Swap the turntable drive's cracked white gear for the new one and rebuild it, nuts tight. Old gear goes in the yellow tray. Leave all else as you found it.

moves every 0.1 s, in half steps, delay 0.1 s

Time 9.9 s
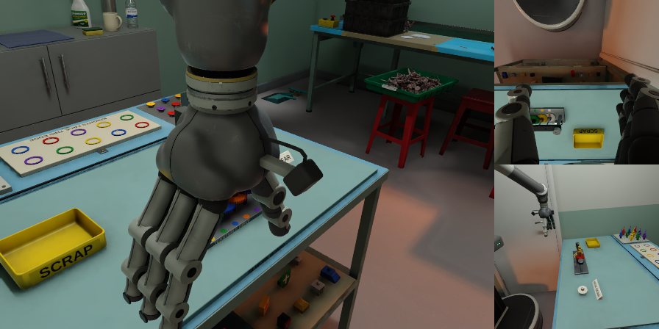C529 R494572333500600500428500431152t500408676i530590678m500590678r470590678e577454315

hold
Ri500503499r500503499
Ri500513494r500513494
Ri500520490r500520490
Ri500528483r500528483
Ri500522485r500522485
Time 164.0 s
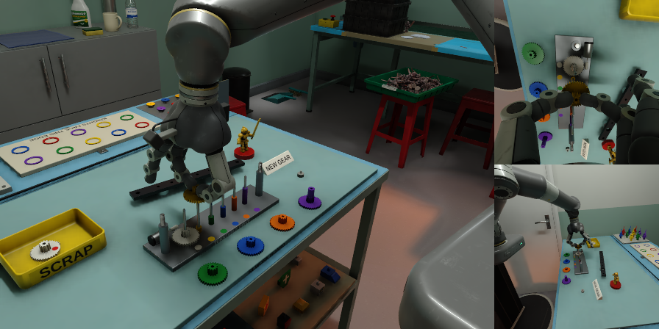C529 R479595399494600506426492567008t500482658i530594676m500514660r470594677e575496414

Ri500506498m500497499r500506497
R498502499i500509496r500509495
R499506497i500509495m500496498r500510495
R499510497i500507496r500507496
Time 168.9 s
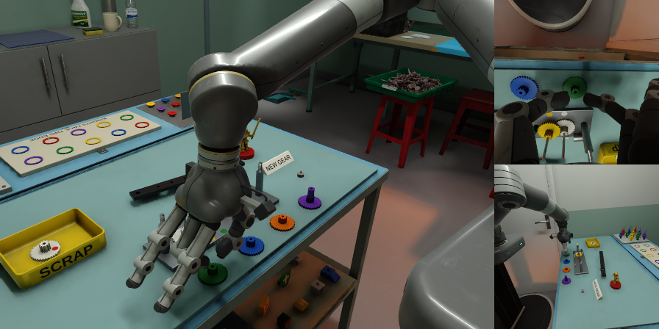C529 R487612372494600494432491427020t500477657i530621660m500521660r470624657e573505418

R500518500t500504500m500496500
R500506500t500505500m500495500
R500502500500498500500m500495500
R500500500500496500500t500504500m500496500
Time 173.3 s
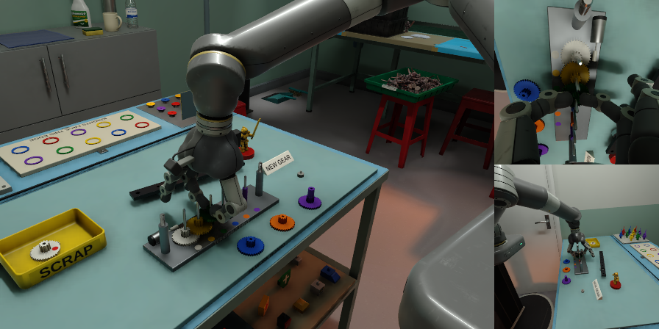C529 R484610405493600506426491567008t500482657i530594676m500514660r470595676e578503418

R500504500
Rm500493497
Rt500505498m500492496
Rt500504498m500494497
R500500500500498500500t500501499m500498499
R500500500500496500500t500499500m500501500
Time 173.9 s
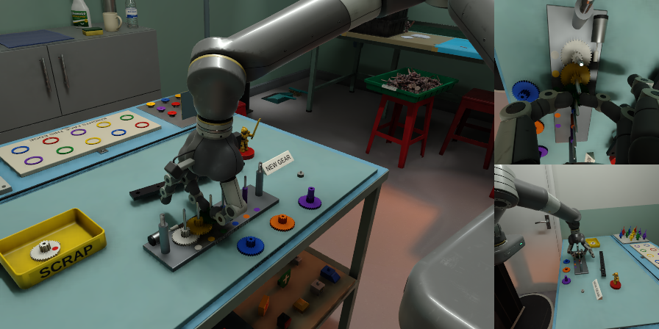C529 R484611405493600506426491567008t500482657i530594676m500514660r470595676e578503418

R500494500500498500500t500498500m500502500
R500482500500502500500t500497500m500503500
R500456500t500496500m500504500
R504436498500496500500t500496500e516468486
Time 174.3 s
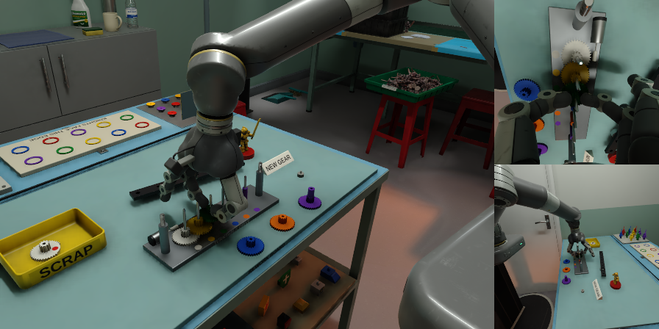C529 R484608404493600506426491566014t500479657i530594676m500517660r470595676e578502417

R511438493500480500500t500498500i500515492m500504500r500515492e525472487
R519452488500462500500i500517491r500517491e531476489
R527472484500440500500t500500501i500517490r500517490e535488493
R533490478501424498500i500516489r500516489e536498499
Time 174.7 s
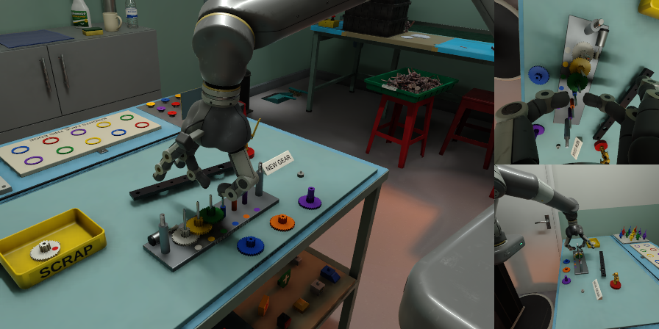C529 R486596403492600504413491549020t500477657i530608669m500521660r470609669e584495415

R536500476500416500500i500513490r500513490e538502500
R537500474498416499500i500510492r500509492e538502500
R539500475498416499500r500504496e533504500
R536504476500416500500r500505496e531506500
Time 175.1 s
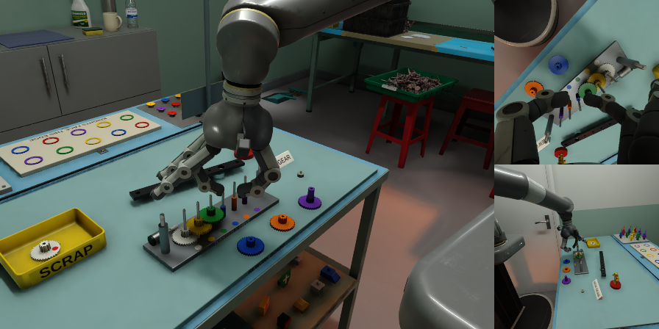C529 R495595397491600499401491488021t500477658i530623659m500521660r470621661e592495414

R535520475500418500500i500501499r500505496e523514505
R534538476501424498500r500504496e511520509
R525548483501442498500r500501499
R516548489500462500500r500501499
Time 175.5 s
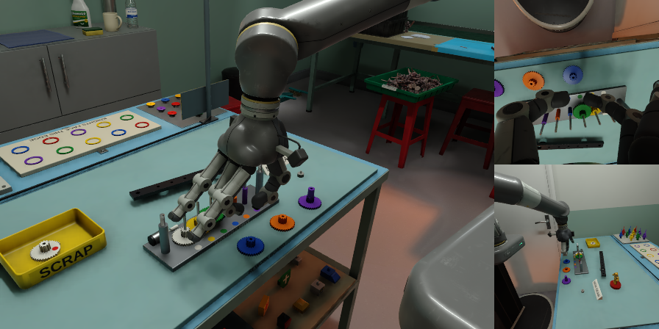C529 R502601392493600495425491435021t500477658i530624657m500521660r470623658e598498415

R509534494498482499500r500503497
R503518499
R499506502500500500500
hold
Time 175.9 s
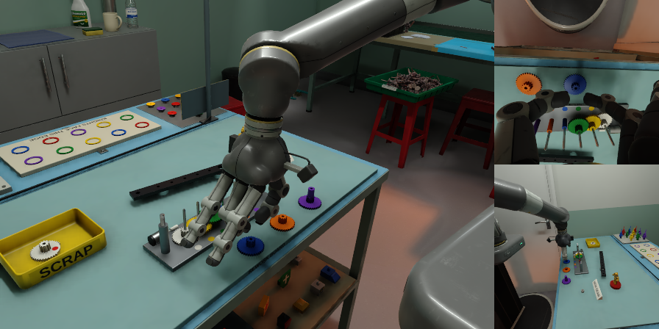C529 R504607391494600493433491426021t500477658i530625657m500521660r470622659e597501417

hold
R499512497500502500500
R498524496500504500500
R497538498e488522511
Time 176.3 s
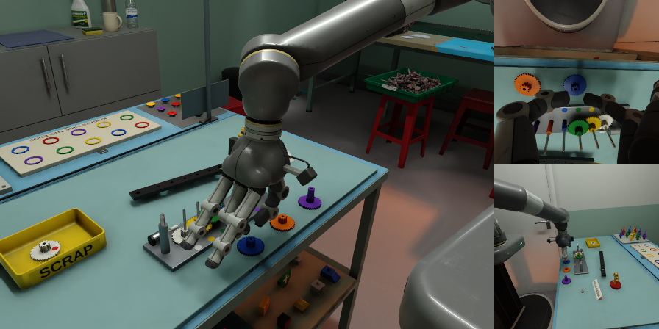C529 R504609390494600493433491427021t500477658i530625657m500521660r470622659e596502417

R498544499e487526513
R500534500e490520508
R500518500t500504500m500496500r500503497e495510504
Rt500505500m500495500e499504502
